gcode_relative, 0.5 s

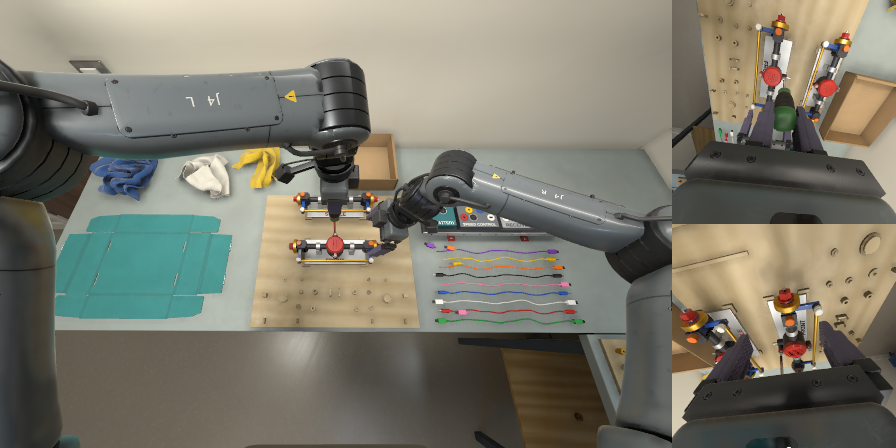R 466 -103 134, 0 34 -94, -100 1 1, 94. L 488 2 278, 0 -1 -100, 100 1 0, 28. Base. Head 0 66. Camera 219 0 763, 41 0 -91, 0 -100 0

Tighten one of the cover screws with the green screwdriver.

T2 G91 G1 X-0.6 Y-0.7 Z-0.2 A0.0 B0.1 C63.2 S0.0
